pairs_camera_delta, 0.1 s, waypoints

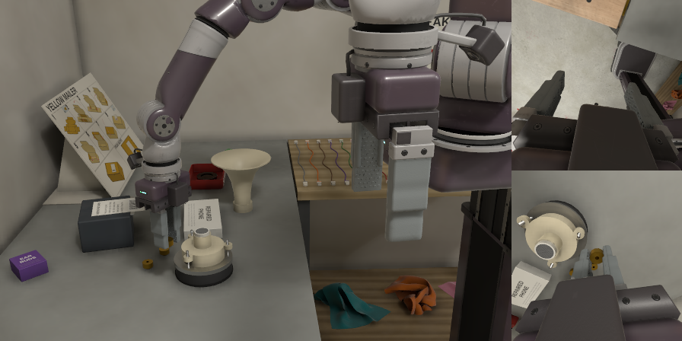R -164 125 1018, 1 94 34, -58 29 -76, 21. L 115 26 493, 4 93 36, -10 -36 93, 94. Base. Camera 1399, -3 -93 -36

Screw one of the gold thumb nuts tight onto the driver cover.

R: position x=+18 y=-24 z=+41 rotation rx=+0.2 ry=-18.6 rz=-7.5 grip=-7 | L: position x=+0 y=-1 z=+0 rotation rx=-0.2 ry=-0.1 rz=+0.3 | base forward=+0 left=+0 turn_left=+0.0
